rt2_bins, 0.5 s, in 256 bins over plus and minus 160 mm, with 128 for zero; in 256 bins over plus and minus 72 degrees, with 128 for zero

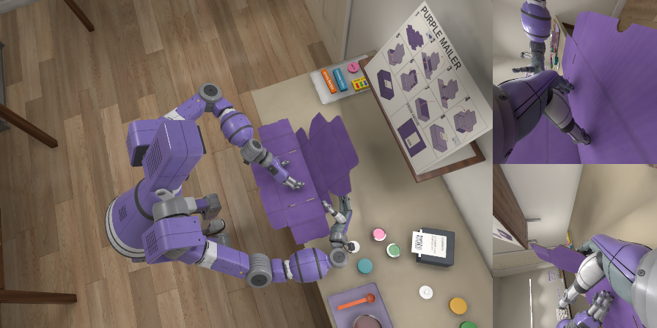R 641 -173 145, -14 92 37, 77 34 -55, 96, tips 15 -12 123, 21 106 124, 4 106 126, -13 107 121. L 534 2 14, 68 2 -74, -7 100 -4, 96, tips 14 12 122, 21 -106 124, 4 -106 125, -13 -107 122. Base. Camera 435 -516 1599, -4 37 -93, 95 -28 -15

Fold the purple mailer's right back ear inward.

0 116 126 107 113 129 115 0 128 128 128 128 128 128 128 128 128 128 128 128 128 128 128 128 128 128 23 128 128 128 128 128 128 128 128 128 128 128 128 128 128 128
